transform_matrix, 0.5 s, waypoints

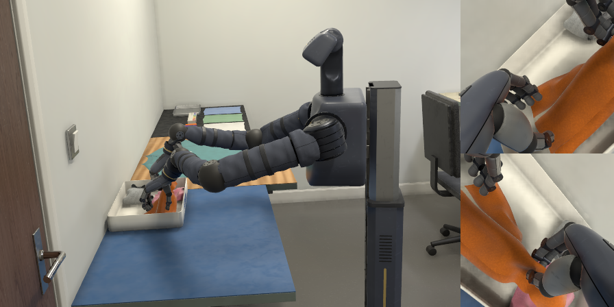R 683 -179 74, -15 -10 -98, 91 37 -18, 3, tips 15 37 124, 21 56 126, 4 54 125, -13 50 122, -27 51 110. L 664 -28 59, 3 -8 -100, -100 6 -4, 48, tips 15 -15 124, 21 -78 125, 4 -79 125, -12 -79 121, -27 -81 109. Base. Camera 41 1770 748, 18 -95 -26, -98 -18 -6
right matrix: -0.378 0.914 -0.149 0.683 0.925 0.366 -0.105 -0.179 -0.041 -0.177 -0.983 0.074; gripper: 0.003; thumb: 0.015 0.037 0.124; index: 0.021 0.056 0.126; middle: 0.004 0.054 0.125; ring: -0.013 0.050 0.122; little: -0.027 0.051 0.110
left matrix: -0.059 -0.998 0.031 0.664 -0.995 0.056 -0.085 -0.028 0.083 -0.036 -0.996 0.059; gripper: 0.048; thumb: 0.015 -0.015 0.124; index: 0.021 -0.078 0.125; middle: 0.004 -0.079 0.125; ring: -0.012 -0.079 0.121; little: -0.027 -0.081 0.109
base: 0.000 0.000 0.000

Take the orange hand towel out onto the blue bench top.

right matrix: -0.378 0.913 -0.156 0.683 0.925 0.363 -0.114 -0.179 -0.048 -0.187 -0.981 0.074; gripper: 0.000; thumb: 0.017 0.052 0.118; index: 0.020 0.046 0.122; middle: 0.005 0.050 0.123; ring: -0.012 0.050 0.122
left matrix: -0.041 -0.999 0.019 0.665 -0.997 0.040 -0.071 -0.041 0.070 -0.022 -0.997 0.031; thumb: 0.015 -0.016 0.124; middle: 0.004 -0.078 0.125; ring: -0.012 -0.080 0.121
base: 0.000 0.000 -0.001
